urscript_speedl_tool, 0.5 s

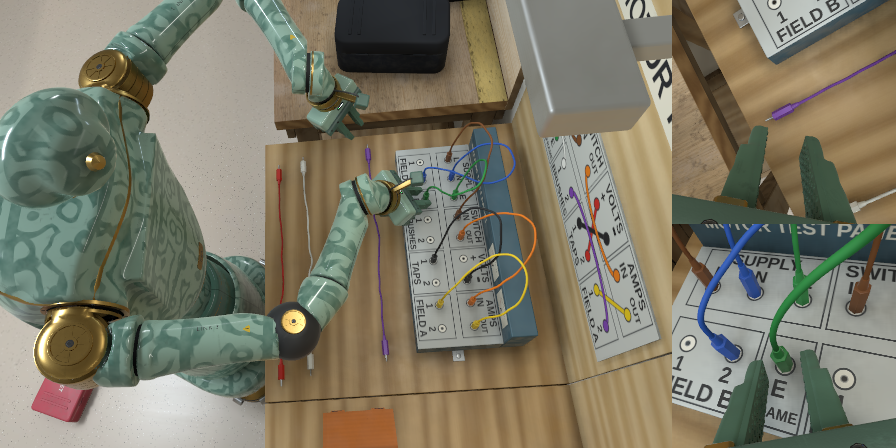R 101 1030 490, 61 73 32, 46 0 -89, 26. L -41 953 628, 35 94 3, -59 25 -77, 26. Base. Camera 1109, -7 92 39, 100 8 0

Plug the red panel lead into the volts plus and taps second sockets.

speedl(in_tool([-0.033, 0.012, -0.148, 0.00, -0.32, -0.30]), a=5) # right
rq_move(195) # right
speedl(in_tool([-0.064, 0.102, -0.008, 0.00, -0.43, 0.46]), a=5) # left
rq_move(195) # left
set_base([0.000, 0.000, 0.000])
